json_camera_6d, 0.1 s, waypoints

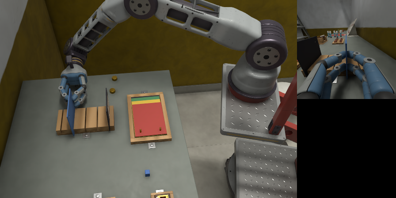R -262 6 987, 11 80 -58, -99 8 -7, 0, tips 18 -6 146, 18 6 146, -18 6 146, -18 -6 146. Base. Camera 1660, 0 -67 -74
{"arm": {"position": [-0.262, 0.006, 0.987], "rotation": [0.007, -0.589, -0.808, -0.994, 0.082, -0.068], "gripper": 0.000, "thumb": [0.018, -0.006, 0.146], "index": [0.018, 0.006, 0.146], "middle": [-0.018, 0.006, 0.146], "ring": [-0.018, -0.006, 0.146]}, "base": [0.000, 0.000, 0.000]}

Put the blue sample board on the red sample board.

{"arm": {"position": [-0.262, -0.020, 0.958], "rotation": [-0.001, -0.589, -0.808, -0.995, 0.083, -0.060], "gripper": 0.000, "thumb": [0.018, 0.022, 0.127], "index": [0.018, -0.035, 0.115], "middle": [-0.018, -0.032, 0.117], "ring": [-0.018, 0.034, 0.116]}, "base": [0.000, 0.000, 0.000]}
